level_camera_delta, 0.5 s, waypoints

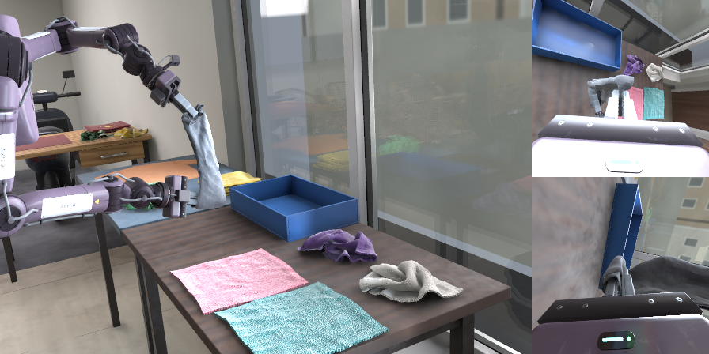R -205 419 1432, 73 34 59, 11 -92 38, 4. L -217 177 1453, 66 74 -14, 37 -48 -79, 6. Base. Camera 544, -2 25 97, 100 8 0

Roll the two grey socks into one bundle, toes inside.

R500500499565530553496 L482520514499495502499 B500500500
